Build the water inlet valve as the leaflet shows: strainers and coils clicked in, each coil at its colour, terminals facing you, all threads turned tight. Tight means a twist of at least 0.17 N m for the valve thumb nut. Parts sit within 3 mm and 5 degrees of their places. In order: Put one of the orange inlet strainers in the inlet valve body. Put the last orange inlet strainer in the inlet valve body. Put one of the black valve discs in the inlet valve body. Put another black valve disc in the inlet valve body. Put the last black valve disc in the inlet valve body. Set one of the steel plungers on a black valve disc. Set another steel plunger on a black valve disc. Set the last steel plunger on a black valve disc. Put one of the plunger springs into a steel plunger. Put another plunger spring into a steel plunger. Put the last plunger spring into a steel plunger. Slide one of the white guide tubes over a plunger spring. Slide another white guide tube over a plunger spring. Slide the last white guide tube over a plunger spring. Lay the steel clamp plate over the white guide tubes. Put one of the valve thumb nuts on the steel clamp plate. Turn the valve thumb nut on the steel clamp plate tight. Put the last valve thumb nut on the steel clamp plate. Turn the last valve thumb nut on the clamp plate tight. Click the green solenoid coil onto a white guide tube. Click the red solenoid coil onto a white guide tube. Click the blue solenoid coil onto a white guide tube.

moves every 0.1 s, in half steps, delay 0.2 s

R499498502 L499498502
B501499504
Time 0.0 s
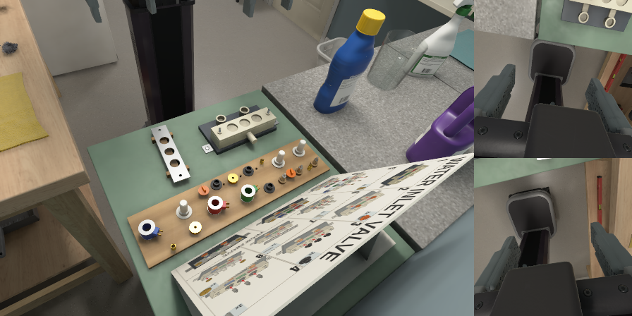C552 R455571385500600500415500447094e444450413 L527572407500600499415500447094e519458449

B502498515
B504496529
B506495543
B508493555
B509492564
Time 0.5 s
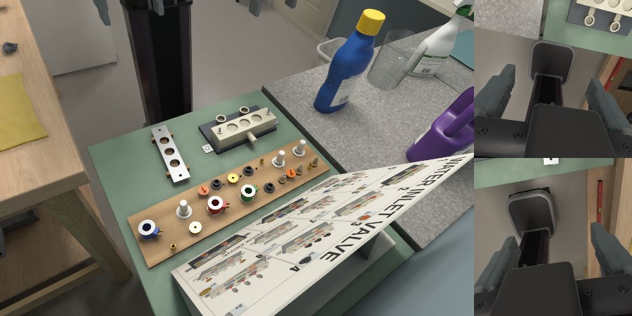C552 R461571384500600500419500442094e447450411 L531571410500600499418500442094e520458450

B510491570
B510491572
B510491571
B510491568
B509492561
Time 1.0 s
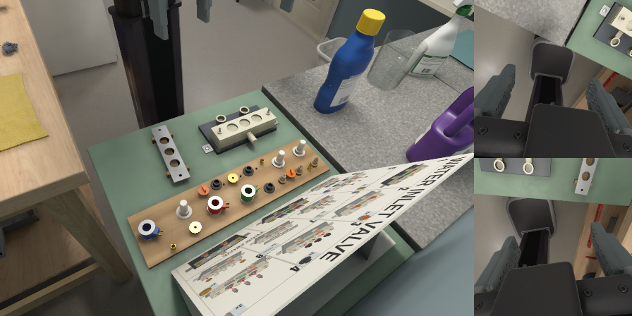C552 R487571380500600500436500424094e466450403 L548572422500600500435500424094e527458459

B507494550
R499498504 B505495537
L498498506 B503497523
B501499510
hold
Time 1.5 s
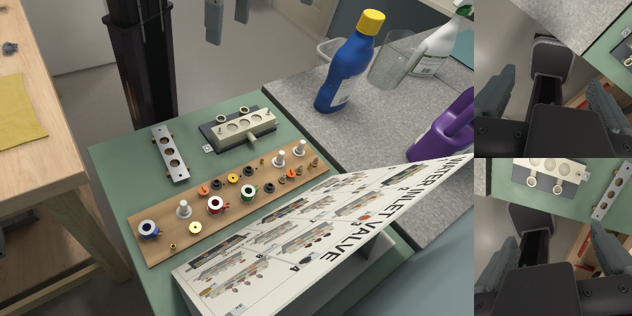C552 R506571381500600500451500413094e483450400 L558572435500600500451500413094e531458468

hold
hold
hold
R499500502 L499500502
R499510502e500512500 L499510502e500512500
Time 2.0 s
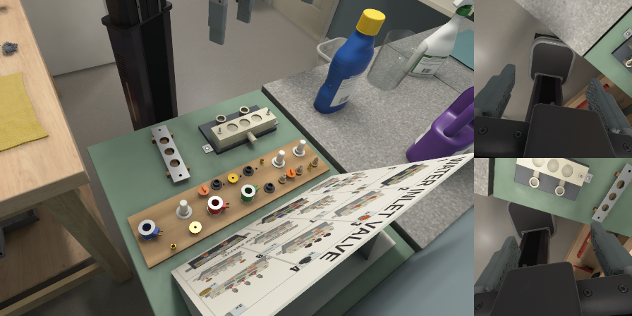C552 R507571382500600500452500412094e484450400 L558572436500600500452500412094e531458469

R497524503e500528500 L497526503e500528500
R497540503e503540499 L497540503e501540498
R499550502e507548494 L499548502e504546495
R499550502e506548496 L499548502e504548495
R499540502e500542500 L499542502e500544500
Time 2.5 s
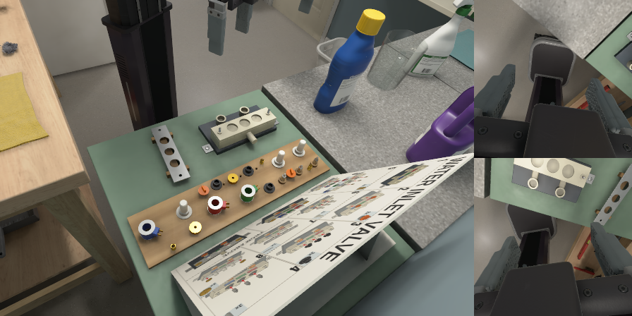C552 R507578382500600500452500412094e484456400 L558579436500600500452500412094e532463468

R499538502e499540502 L499540502e500542500
R499534504e497540501 L499534502e499540502
R499522502e493530506 L499522504e496530505
hold
L497498501
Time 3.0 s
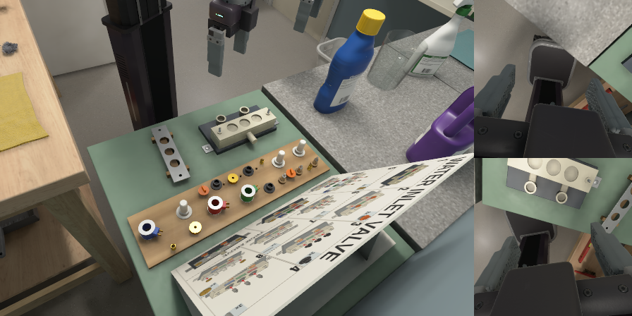C552 R507589382500600500452500412094e485467400 L558590436500600500452500412094e532475468

hold
hold
hold
R495510474500508500460
R489522445500514500460
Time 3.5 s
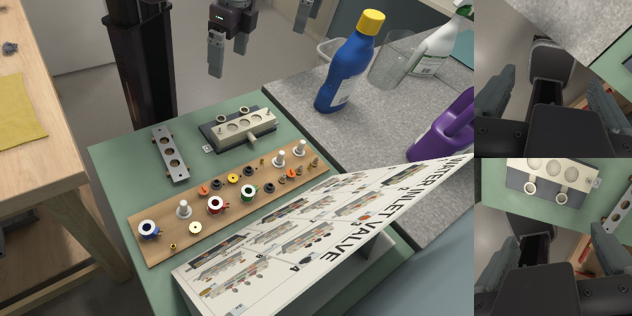C552 R507590382500600500452500412094e484469400 L558590436500600500452500412094e531477468

R485532420500520500460
R485538404500524500460
R484540400498526499476
R484540400497526501500
R484538400497528501500
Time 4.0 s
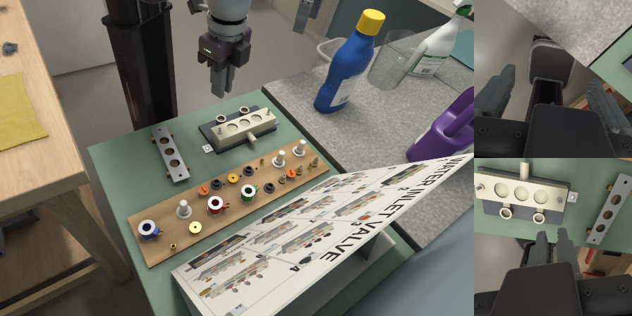C552 R504597363500600501438501421012e485476388 L558590436500600499452500412094e531477468

R484538400497528501500
R482540399496526500500
R483540402496524500500
R487540420498522499500
R490538441498516499500
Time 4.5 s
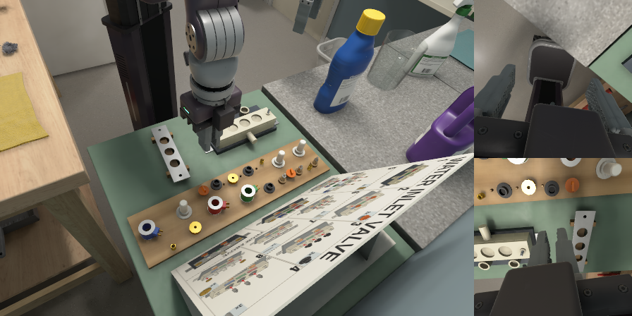C552 R500609336500600501421501439012e483491370 L558590436500600499452500412094e531477469

R495524468
hold
hold
hold
R497498501498502499500
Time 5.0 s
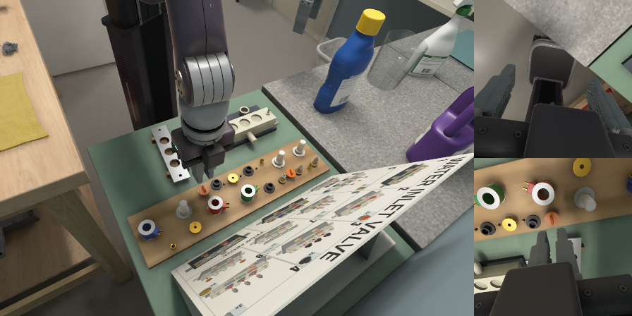C552 R498615325500600501416501446012e481501362 L558590435500600500452500412094e531477469

hold
R503508499
R509528493
R508540490500502500500
R504540495
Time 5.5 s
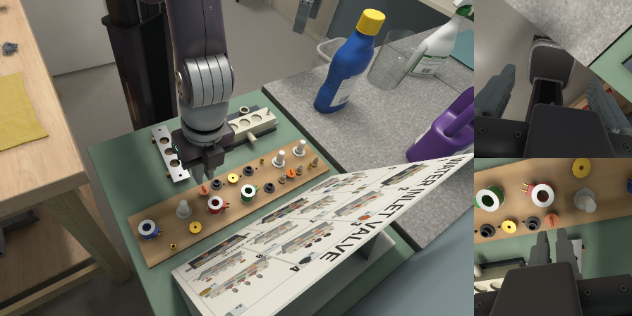C552 R499617324500600500415500447012e481502362 L558590436500600500452500412094e531477468

R500532500
R499520502
R499510504
R499504504
hold
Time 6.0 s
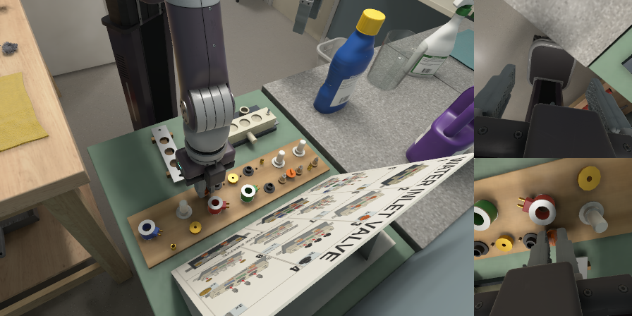C552 R500626322500600500415500448012e483511359 L558590435500600500452500412094e531477469

hold
R499498502500500500488
hold
hold
hold
hold
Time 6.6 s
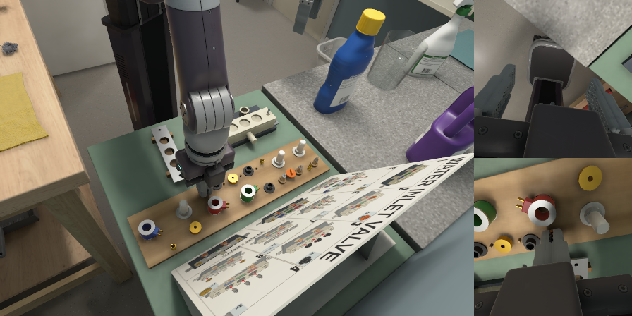C552 R500627323500600501415500448003e483512358 L558590436500600500452500412094e531477469

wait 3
R500496504
hold
R500496504
hold
hold
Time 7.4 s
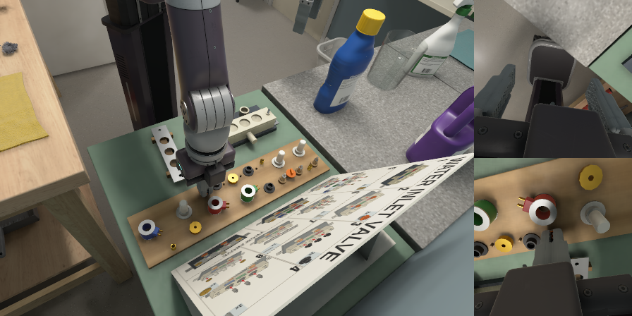C552 R500627323500600500415500448003e483511359 L558590436500600500452500412094e531477469

R499470504
R498442506500502500500
R500428523500518500500
R503430548500538500500
R506454575502560501500
R510482593502576501500
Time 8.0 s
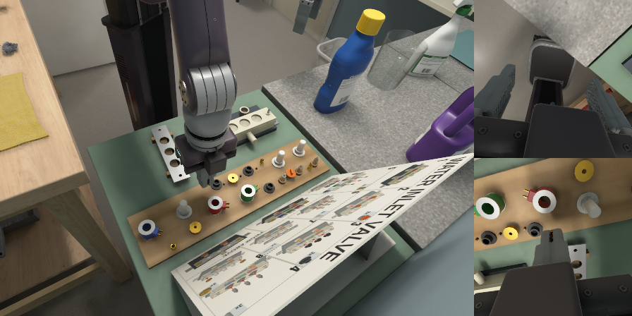C552 R500617325501600500412500453003e482503362 L558590435500600500452500412094e531477469

R511494600502584501500
R511496602502586501500
R508496603502586501500
R508496603500586500500
R508496603500586500500
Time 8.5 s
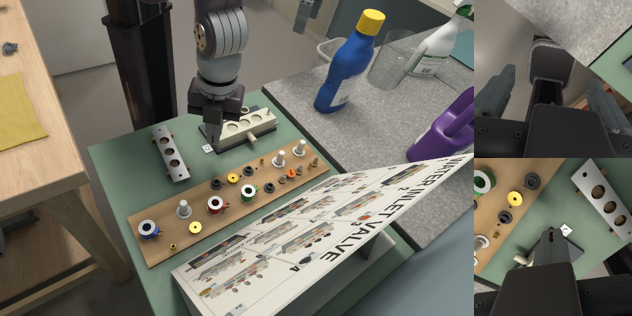C552 R503611348500600500402500519003e486490373 L558590436500600500452500412094e531477468

R508500599501582498500
R505524577503562499500
R503546550503538499500
R502544524500520500500
R501530509
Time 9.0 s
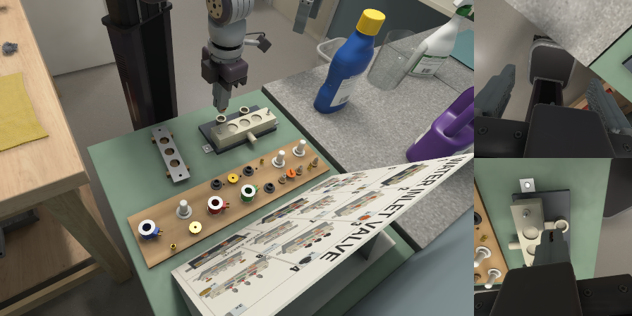C552 R505613373500600500440500580003e493488384 L558590436500600500452500412094e531477468

R499514502
L499498504
hold
hold
R499502502
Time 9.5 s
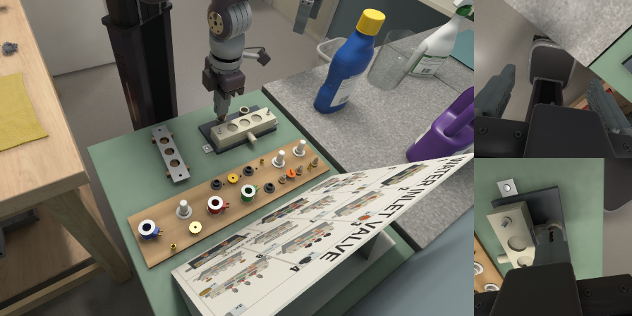C552 R505620375500600500447500585003e497494383 L558590436500600500452500412094e531477468

R498504499500498500500
R498504499e496506500 Le501500498
R497504501500498500500e497508501
R497506501e496510500 Le501500496
R497510501e500512500
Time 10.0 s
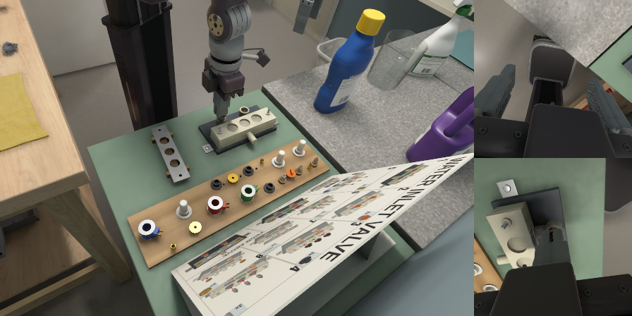C552 R505621375500600500446500584003e497495383 L558590436500600500452500412094e531477468

R499512502e498516499 Le501502498
R497516501e500518500 Le501502498
R497518501e501518498 Le501500496
R497520501e503522497
R497520501e503520497 Le500502500
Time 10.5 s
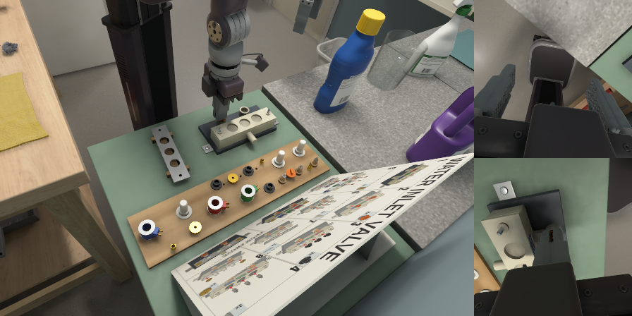C552 R505624375500600500446500584003e497498383 L558590436500600500452500412094e532477468

R497516501
R497506501
R497498501
R497496501
hold
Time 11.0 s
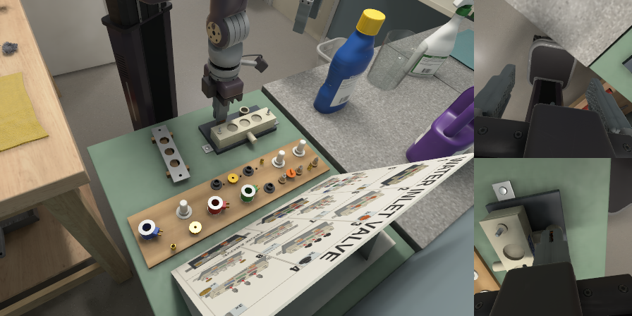C552 R505625375500600500446500584003e496499384 L558590436500600500452500412094e532477468

hold
hold
R497496501500500500510
R497496501500500500509
hold
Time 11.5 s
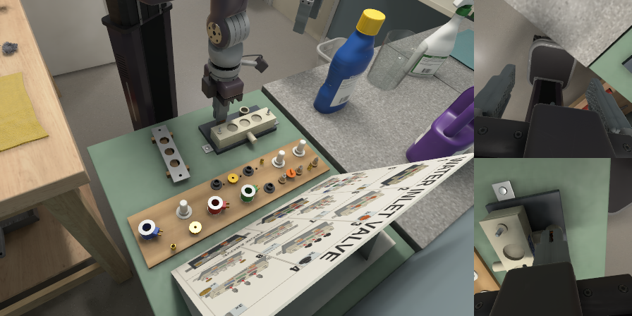C552 R505625375500600500446500584003e496499384 L558590436500600500452500412094e532476468

hold
R499494502
R499472502
R503450499500498500500
R521442484500490500503
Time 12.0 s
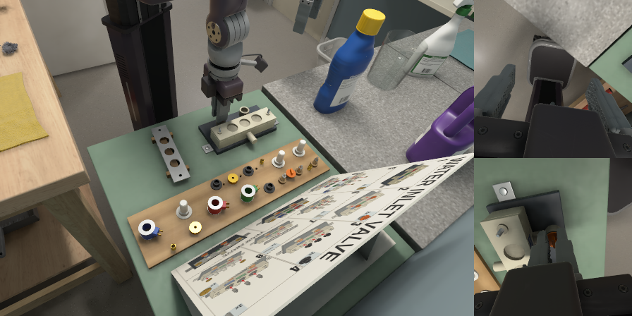C552 R505624375500600500446500584012e496498384 L558590436500600500452500412094e532477468

R542446467500478500500
R561466452500460500500
R572490444500446500495
R576500439500440500500
R576500439500438500500
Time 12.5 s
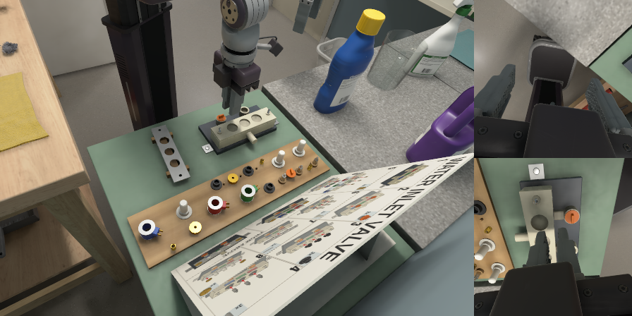C552 R513612368500600500432500573015e494490386 L558590436501600500452500412094e532477468

R576498441500440500500
R575500443499440497500
R576500441499440497500
R573502442499442497500
R560510454498452499500
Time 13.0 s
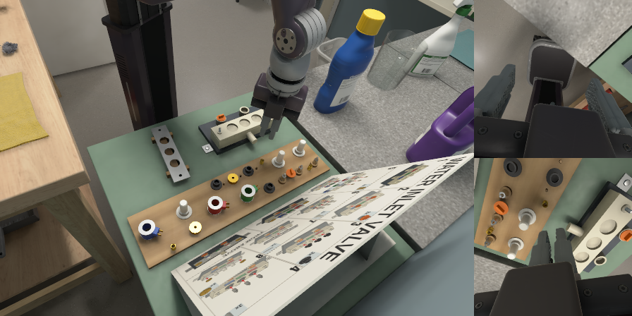C552 R534612352500600501403499525010e502500381 L558590436501600500452500412094e531476468

R542516467498464499500
R522512482499480497500
hold
hold
hold
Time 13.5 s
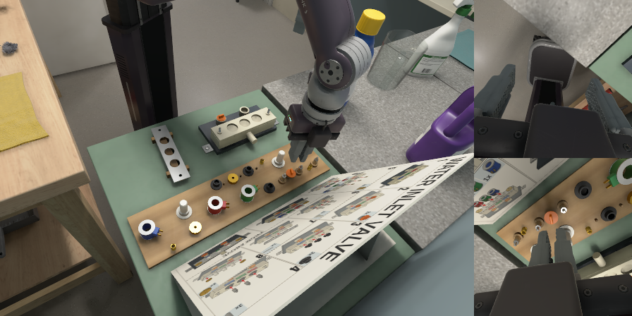C552 R548615340499600501401500486010e508513376 L558590435500600500452500412094e531476468

R500498504
R502500505
hold
hold
hold
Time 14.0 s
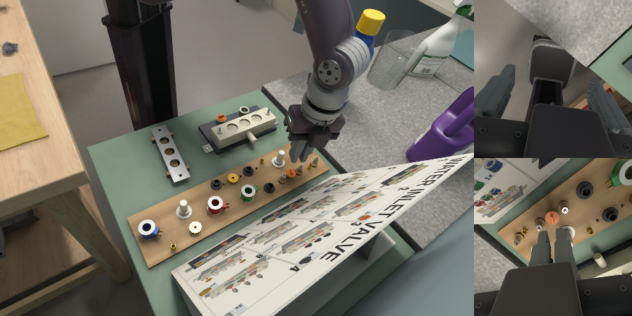C552 R548615340500600500401500486010e508513376 L558590436500600500452500412094e531476468

hold
R499496502500502500500
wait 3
R499498504500502500500
R497500503500504500500
hold
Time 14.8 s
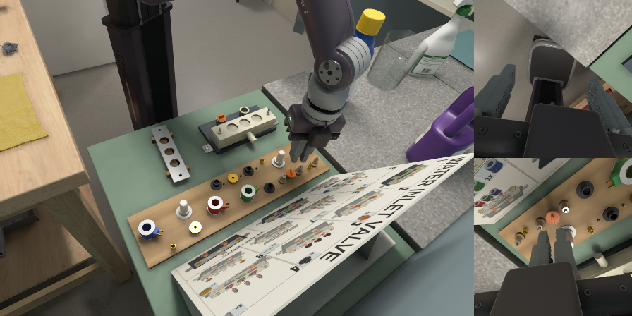C552 R548615340500600500401500487010e508513376 L558590436500600500452500412094e531476468

R499498502
hold
hold
R499498504500502500500
hold
hold
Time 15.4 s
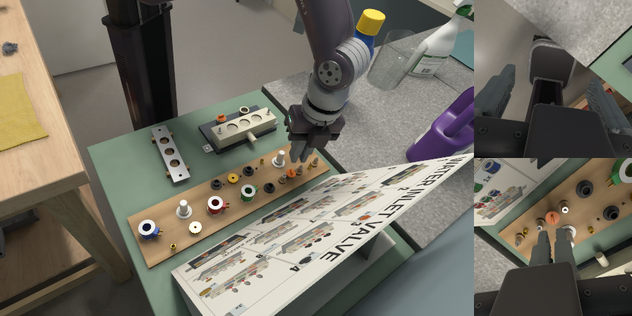C552 R548615341500600500401500489010e508514376 L558590436500600500452500412094e531476468

hold
R497520501
R497542501498496499500
R499546502
R499538502
R499524502500500500500
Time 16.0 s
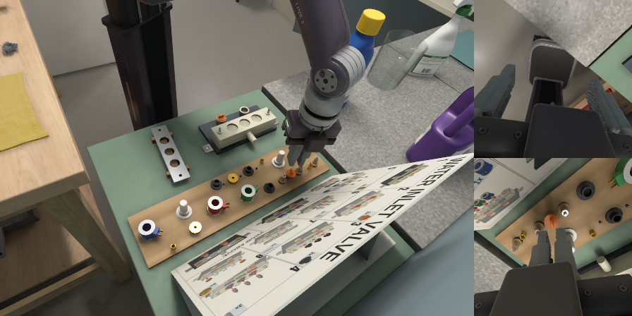C552 R548620340500600500401500489010e508517376 L558590436500600500452500412094e531476468

R499514504
R499508502
hold
R499500502
R499498504500500500490
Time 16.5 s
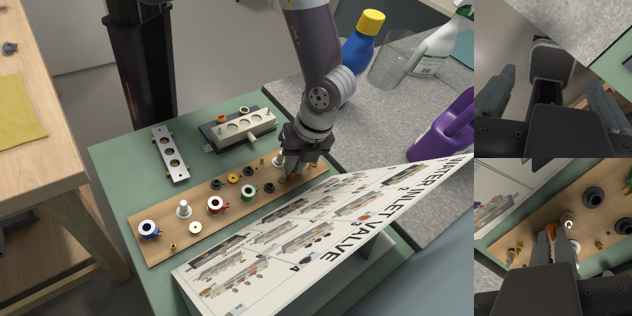C552 R548627341500600500401500488010e509523375 L558590436500600500452500412094e531476468

hold
hold
hold
hold
hold
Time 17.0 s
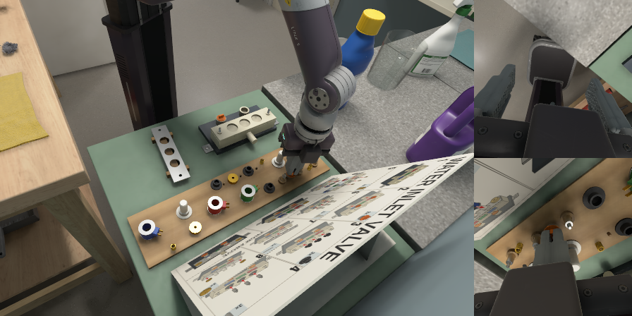C552 R548627341500600500401500488003e509523375 L558590436500600500452500412094e531476468

R499470502
R496442505498502499500
R489422519500512500500
R479422539500524500500
R465448564502542501500
R454478583501556503500
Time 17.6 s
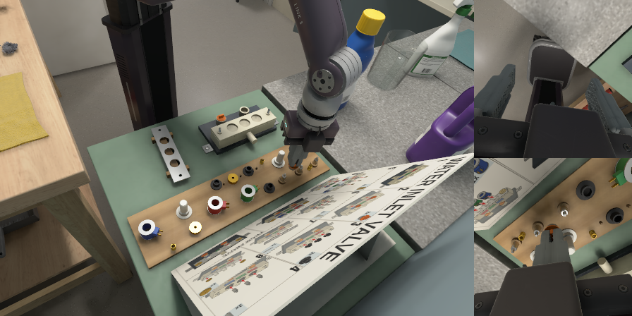C552 R547618342501600500400501492003e508513377 L558590436500600500452500412094e531476468

R448492592501562503500
R447494595502564501500
R445494595502566501500
R445496595502564501500
R448496594502564501500
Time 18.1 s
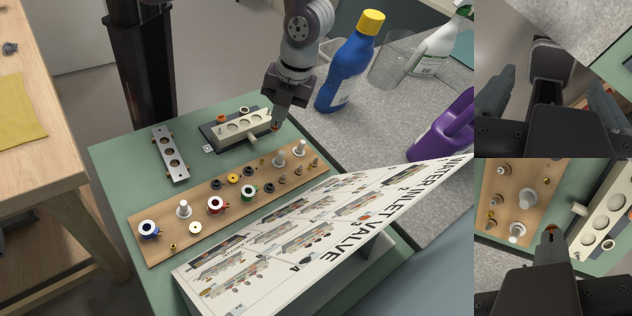C552 R536611363500600500409501540003e504496387 L558590436500600500452500412094e532476468

R450502588500560500500
R463528563502544501500
R480552535502524501500
R493552514
R497534503
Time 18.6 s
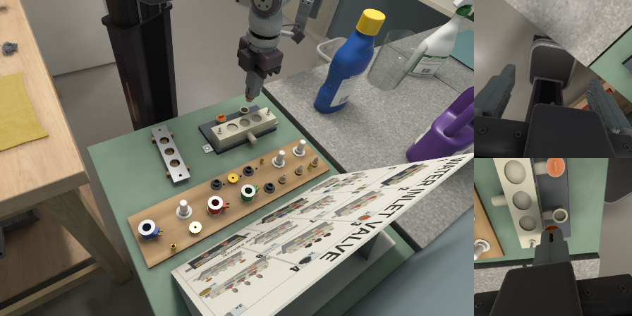C552 R523613385500600500442500582003e502490397 L558590436500600500452500412094e532477468

R497514503
hold
hold
hold
R500500500
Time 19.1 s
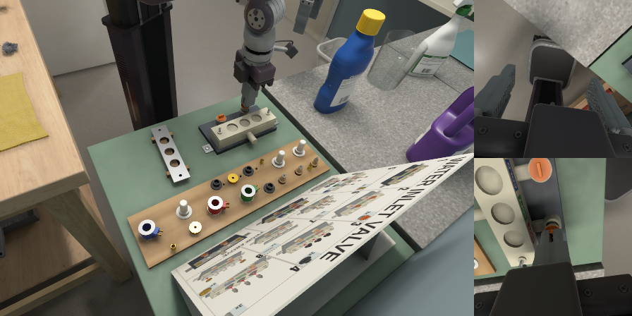C552 R522621387500600500445500584003e505496396 L558590436500600500452500412094e532476468

hold
hold
R500500500
R500504500
R500510500
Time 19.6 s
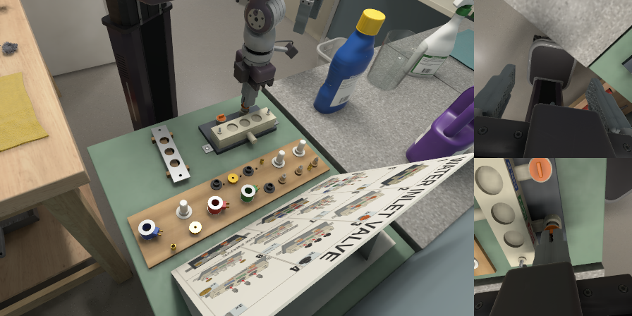C552 R523621386500600500445500584003e505497396 L558590436500600500452500412094e532477468

R497512501
R499514502
R499516502
R500516500
R500514500
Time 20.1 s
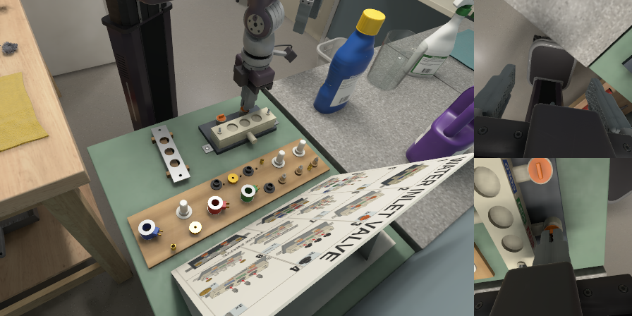C552 R523624386500600500445500584003e507499395 L558590436500600500452500412094e532477468

hold
R500510500
R500500500
R500496500
R500494500
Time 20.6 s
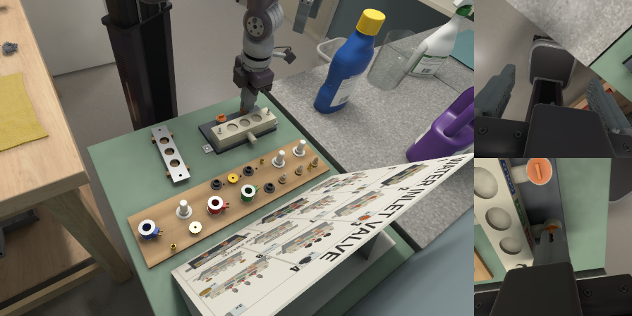C552 R522625386500600500445500584003e507500395 L558590436500600499452500412094e532477468

hold
hold
hold
R500494500498502499510
R500494500498502499509
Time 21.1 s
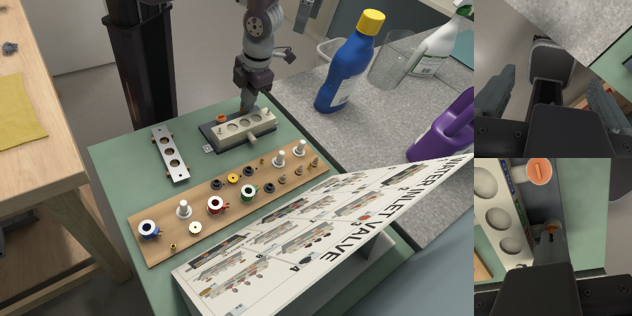C552 R522625386500600501445500584003e507500395 L558590436500600500452500412094e532477468

R497496501500500500500
hold
R499486502
R499460502
R499444485500498500510
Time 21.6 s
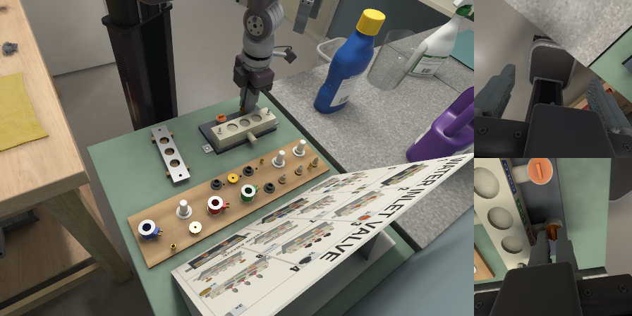C552 R523624386500600500446500584012e507499395 L558590436500600500452500412094e532476468

R500444455500494500500
R499460429499490502500
R502486409499486502500
R501504400500484500500
R501508400500482500500
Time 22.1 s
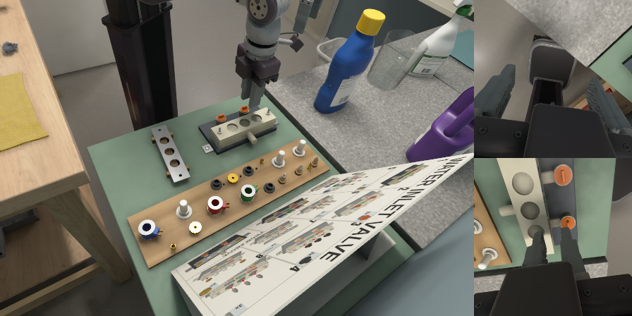C552 R523612377501600500442500582022e500491393 L558590436500600499452500412094e532476468

R500506402499482502500
R501506400497482501500
R500510410498484499500
R501518430498488499500
R500520455498492499500
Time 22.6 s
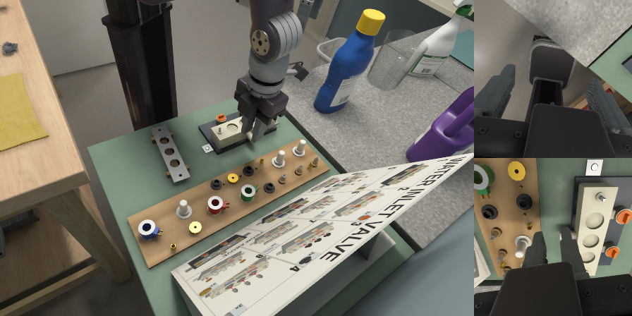C552 R524614350500600501430499571022e497499378 L558590436500600499452500412094e532476468

hold
hold
hold
R499498502
R500510500
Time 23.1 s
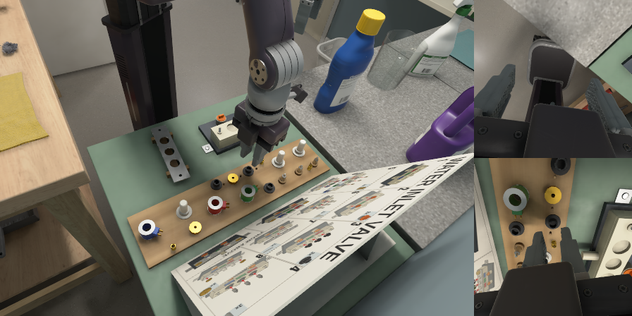C552 R523618340500600501426500567022e496505372 L558590435500600500452500412094e532476468

R500532500
R499542502
R499540504
R499530504
R499518504
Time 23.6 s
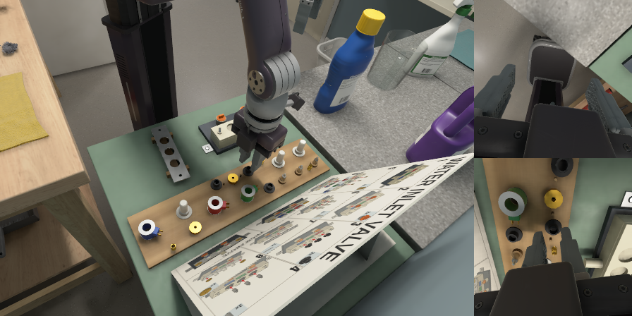C552 R524624339500600501426500567022e497510371 L558590436500600500452500412094e532476468

R499510504
R499506502
hold
hold
R499498502500500500478
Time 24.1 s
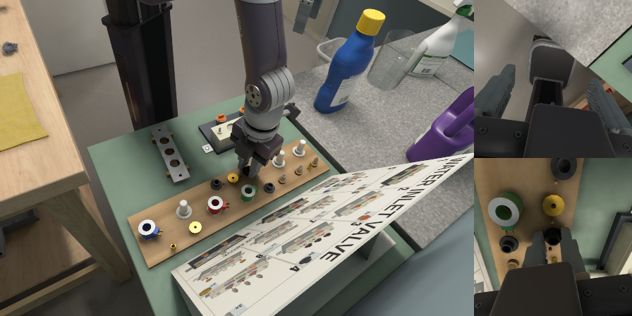C552 R524629339500600500426500567022e498514370 L558590436500600500452500412094e532476468

hold
hold
hold
R499492504
R499468504
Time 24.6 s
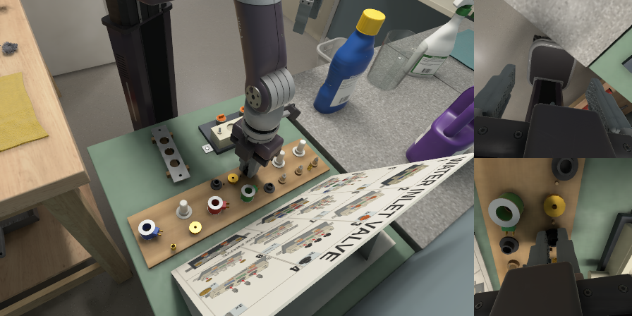C552 R524629339500600500426500567014e498514370 L558590436500600500452500412094e532476468

R500442506
R502426522500496500500
R505424544500490500500
R507448571499484502500
R511476596501480503500
